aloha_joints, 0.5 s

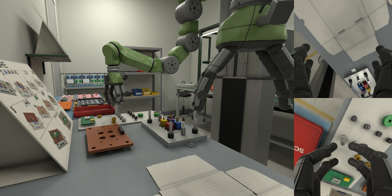R joints 2 0 33 76 125 141 3, 502 -214 81, 0 0 -100, -50 87 0, 21, tips 19 -18 147, 18 19 146, -18 18 146, -18 -18 146. L joints 32 -26 81 59 118 150 -128, 404 398 174, 0 0 -100, 83 -56 0, 126, tips 18 74 147, 18 -74 147, -18 -74 147, -18 74 147. Torso joints 768. Base. Camera 661 585 228, -38 -91 -16, -92 39 -1
[0.557, -0.454, 1.411, 1.030, 2.061, 2.623, -2.231, 1.00, 0.018, 0.074, 0.147, 0.018, -0.074, 0.147, -0.018, -0.074, 0.147, -0.018, 0.074, 0.147, 0.042, -0.004, 0.584, 1.330, 2.189, 2.462, 0.057, 0.17, 0.019, -0.018, 0.147, 0.018, 0.019, 0.146, -0.018, 0.018, 0.146, -0.018, -0.018, 0.146, 0.768, 0.000, 0.000, 0.000]

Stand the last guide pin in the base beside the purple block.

[0.557, -0.454, 1.411, 1.030, 2.061, 2.623, -2.231, 1.00, 0.018, 0.074, 0.147, 0.018, -0.074, 0.147, -0.018, -0.074, 0.147, -0.018, 0.074, 0.147, 0.041, 0.016, 0.507, 1.333, 2.264, 2.357, 0.133, 0.17, 0.019, -0.018, 0.146, 0.018, 0.018, 0.146, -0.018, 0.018, 0.146, -0.018, -0.018, 0.147, 0.768, 0.000, 0.000, 0.000]
